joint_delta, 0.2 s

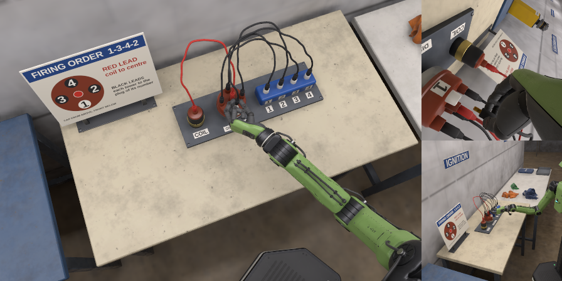R joints 14 19 95 -24 -69, 667 -338 166, 73 -68 -8, 68 73 0, 9, tips 16 37 123, 23 61 125, 7 60 124, -10 43 55. Torso joints 789. Base. Camera 427 92 1242, 20 -24 -95, -78 -63 0

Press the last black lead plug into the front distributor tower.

R500499487513500491t503533482i497481492m498483491r500500500 B500500500
